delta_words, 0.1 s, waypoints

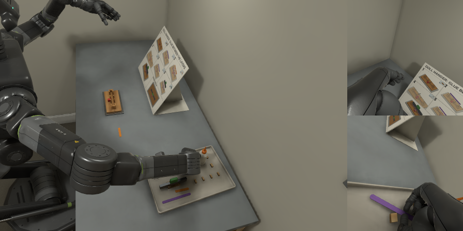R 116 810 505, 0 100 0, 21 0 98, 0, tips 18 35 106, 19 55 107, 7 44 70, -10 40 62, -21 40 56. L -256 488 1114, 74 61 -29, -31 -7 -95, 96, tips 15 12 123, 21 -106 124, 4 -106 125, -13 -107 122, -28 -104 102. Base. Camera 818, 7 71 70, 100 -9 0

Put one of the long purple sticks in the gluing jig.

R up 15 tipaway 0t500507497i501494497m500500497r500500497l500500498 L left 1 tipaway 0 B500501501
